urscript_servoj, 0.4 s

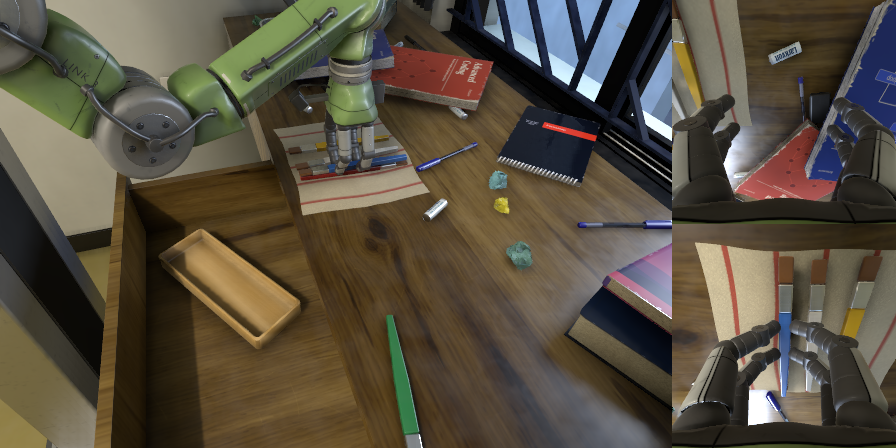R joints -21 7 13 90 125 141 57, 467 -52 826, 0 0 -100, 1 100 0, 9, tips 18 -11 146, 18 14 146, -18 13 146, -18 -12 146. L joints -2 -10 66 50 49 -133 -41, 516 184 888, 0 0 -100, 4 100 0, 110, tips 18 63 147, 18 -63 147, -18 -63 147, -18 63 147. Torso joints 736. Base. Camera 265 -617 1256, 22 69 -69, 95 -30 0
servoj([-0.3596, 0.1256, 0.2216, 1.5648, 2.1859, 2.4658, 0.9874]) # right
rq_move(237) # right
set_thumb([0.018, -0.011, 0.146]) # right
set_index([0.018, 0.014, 0.146]) # right
set_middle([-0.018, 0.013, 0.146]) # right
set_ring([-0.018, -0.012, 0.146]) # right
servoj([-0.0328, -0.1782, 1.1525, 0.8712, 0.8585, -2.3280, -0.7150]) # left
rq_move(32) # left
set_thumb([0.018, 0.063, 0.147]) # left
set_index([0.018, -0.063, 0.147]) # left
set_middle([-0.018, -0.063, 0.147]) # left
set_ring([-0.018, 0.063, 0.147]) # left
set_torso([0.736])
set_base([0.000, 0.000, 0.0000])

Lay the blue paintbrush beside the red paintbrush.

servoj([-0.3569, 0.1278, 0.2220, 1.5621, 2.1853, 2.4660, 0.9844]) # right
rq_move(235) # right
set_thumb([0.018, -0.012, 0.146]) # right
set_index([0.018, 0.015, 0.146]) # right
set_middle([-0.018, 0.014, 0.146]) # right
set_ring([-0.018, -0.013, 0.146]) # right
rq_move(31) # left
set_index([0.018, -0.064, 0.147]) # left
set_base([0.000, 0.000, 0.0001])
